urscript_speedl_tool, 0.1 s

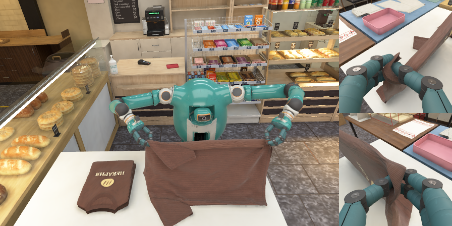R -139 718 862, 62 47 -63, -71 -1 -71, 0, tips 0 -7 146, 12 5 148, -12 2 146. L 440 721 840, -66 49 -56, -64 2 77, 0, tips 0 2 145, 12 -10 150, -12 -13 143. Base. Camera 1910, -3 54 84, 100 5 0

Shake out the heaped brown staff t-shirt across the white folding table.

speedl(in_tool([-0.114, -0.083, -0.018, 0.27, -0.23, -0.15]), a=5) # right
rq_move(255) # right
set_thumb([0.000, 0.000, 0.000]) # right
set_index([0.000, 0.000, 0.000]) # right
set_middle([0.000, 0.000, 0.000]) # right
speedl(in_tool([-0.118, 0.084, -0.015, -0.25, -0.19, 0.10]), a=5) # left
rq_move(255) # left
set_thumb([0.000, 0.000, 0.000]) # left
set_index([0.000, 0.000, 0.000]) # left
set_middle([0.000, 0.000, 0.000]) # left
set_base([0.000, 0.000, 0.00])
